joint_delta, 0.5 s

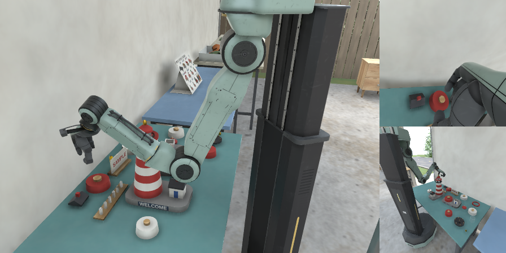R joints 20 17 113 -29 -103 38, 554 -257 235, 0 0 -100, 33 -95 0, 30, tips 21 22 130, 22 90 131, 8 53 89, -13 48 80. Torso joints 661. Base. Camera 475 758 810, -28 -86 -42, -95 30 1

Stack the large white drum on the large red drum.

R671463577601524346501t500500499i500500500m500500500r500500500 B500500500
